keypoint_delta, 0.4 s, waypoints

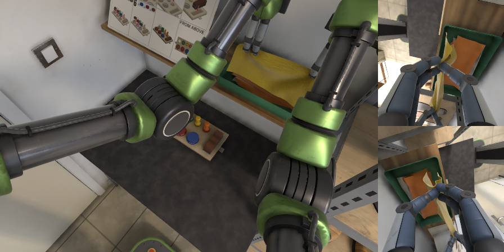R 315 395 384, -7 99 -10, -71 -12 -69, 0, tips 0 -13 143, 12 -1 144, -12 0 145. L 173 396 487, -6 99 -10, 50 12 86, 0, tips 0 5 146, 12 -9 146, -12 -7 147. Base. Camera 991, 1 85 52, 100 -1 0

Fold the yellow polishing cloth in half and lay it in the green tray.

R500502500500499500500499500t500510496i500492496m500491496 L499501501499500500500500500t500482490i500512495m500515493 B500500500
